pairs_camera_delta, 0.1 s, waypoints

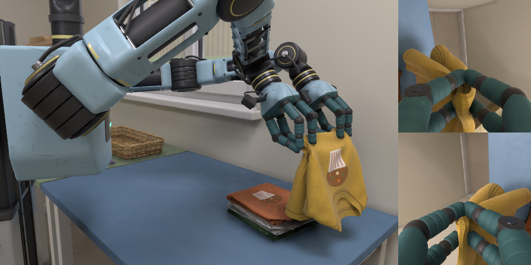R 208 20 645, 42 85 -32, -44 49 75, 0, tips 18 -5 131, 19 5 132, -19 8 130, -19 -10 130. L 319 3 722, 41 85 -32, 44 -50 -75, 0, tips 19 5 131, 19 -4 132, -19 -10 130, -19 9 130. Base. Camera 392, 1 -98 -21

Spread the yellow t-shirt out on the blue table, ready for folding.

R: position x=-1 y=+9 z=+2 rotation rx=+0.1 ry=+0.0 rz=-0.1 thumb thumb_x=+0 thumb_y=+23 thumb_z=-14 index index_x=+0 index_y=-35 index_z=-26 middle middle_x=+0 middle_y=-29 middle_z=-19 ring ring_x=+0 ring_y=+30 ring_z=-19 | L: position x=-2 y=+10 z=+2 rotation rx=+0.0 ry=+0.0 rz=+0.0 thumb thumb_x=+0 thumb_y=-23 thumb_z=-14 index index_x=+0 index_y=+34 index_z=-25 middle middle_x=+0 middle_y=+29 middle_z=-18 ring ring_x=+0 ring_y=-30 ring_z=-19 | base forward=+0 left=+0 turn_left=+0.0
